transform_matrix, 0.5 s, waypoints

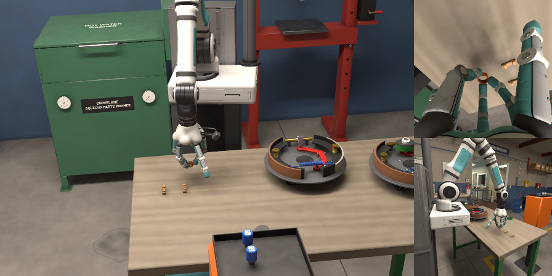R 439 6 68, 0 0 -100, 34 -94 0, 19, tips 0 -16 146, 101 -33 139, 10 15 147, -11 15 146, -100 -32 140. Base. Camera 1966 267 1006, -87 -11 -48, -11 99 -4
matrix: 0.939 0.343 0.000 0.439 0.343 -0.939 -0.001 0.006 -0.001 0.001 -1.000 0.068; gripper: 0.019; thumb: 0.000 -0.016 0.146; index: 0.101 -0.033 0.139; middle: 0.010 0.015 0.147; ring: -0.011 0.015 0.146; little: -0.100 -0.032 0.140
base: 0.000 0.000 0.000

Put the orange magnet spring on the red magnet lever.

matrix: 0.938 0.346 -0.003 0.399 0.346 -0.938 -0.001 0.122 -0.003 0.000 -1.000 0.130; gripper: 0.005; thumb: 0.000 -0.008 0.142; index: 0.100 -0.033 0.141; middle: 0.005 0.008 0.143; ring: -0.007 0.010 0.143; little: -0.094 -0.030 0.144
